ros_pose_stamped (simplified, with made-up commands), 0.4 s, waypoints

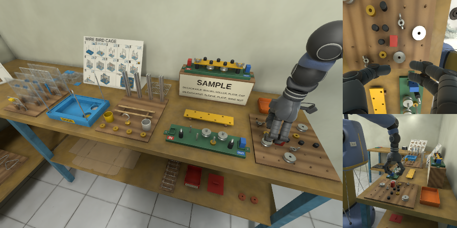R 661 -195 70, 0 1 -100, -100 0 0, 40, tips 0 -32 159, 15 31 160, -15 31 160. Camera 134 24 544, 70 27 -67, 36 -93 -1
pose: {position: {x: 0.6611, y: -0.1948, z: 0.0699}, orientation: {x: -0.709, y: 0.706, z: 0.005, w: 0.004}}
gripper: {position: 0.0404}
thumb: {thumb_x: 0.0000, thumb_y: -0.0323, thumb_z: 0.1585}
index: {index_x: 0.0152, index_y: 0.0305, index_z: 0.1599}
middle: {middle_x: -0.0152, middle_y: 0.0308, middle_z: 0.1603}

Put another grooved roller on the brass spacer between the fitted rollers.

pose: {position: {x: 0.6643, y: -0.2070, z: 0.0390}, orientation: {x: -0.708, y: 0.706, z: 0.001, w: 0.002}}
gripper: {position: 0.0403}
thumb: {thumb_x: 0.0000, thumb_y: -0.0322, thumb_z: 0.1585}
index: {index_x: 0.0152, index_y: 0.0303, index_z: 0.1598}
middle: {middle_x: -0.0152, middle_y: 0.0312, middle_z: 0.1602}
